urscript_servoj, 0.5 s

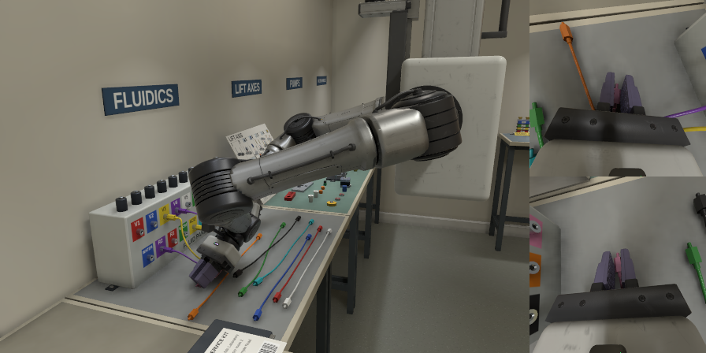R joints 78 10 -121 69 67 -106 -23, 553 -190 22, -1 -82 -57, -100 2 0, 13. L joints 74 26 -116 95 40 -107 -32, 515 236 22, 34 75 -57, 91 -41 0, 14. Torso joints 403. Base. Camera 52 976 494, 35 -90 -25, -93 -36 -2
servoj([1.3594, 0.1688, -2.1073, 1.1959, 1.1764, -1.8499, -0.3983]) # right
rq_move(219) # right
servoj([1.2958, 0.4455, -2.0232, 1.6666, 0.7004, -1.8717, -0.5548]) # left
rq_move(218) # left
set_torso([0.403])
set_base([0.000, 0.000, 0.0000])

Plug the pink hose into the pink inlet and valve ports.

servoj([1.3561, 0.1730, -2.1088, 1.1995, 1.1741, -1.8421, -0.3951]) # right
rq_move(254) # right
servoj([1.2905, 0.4459, -2.0186, 1.6628, 0.7065, -1.8641, -0.5539]) # left
rq_move(236) # left
set_torso([0.402])
set_base([0.000, 0.000, -0.0001])
